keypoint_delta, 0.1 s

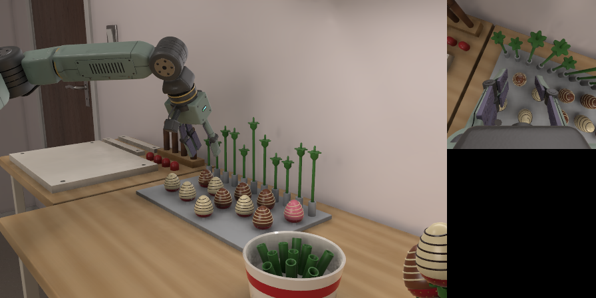R -48 244 1005, 26 87 43, 86 0 -51, 50. Base. Camera 358, 0 24 97, 100 1 0

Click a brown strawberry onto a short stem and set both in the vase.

R500505500 B500500500
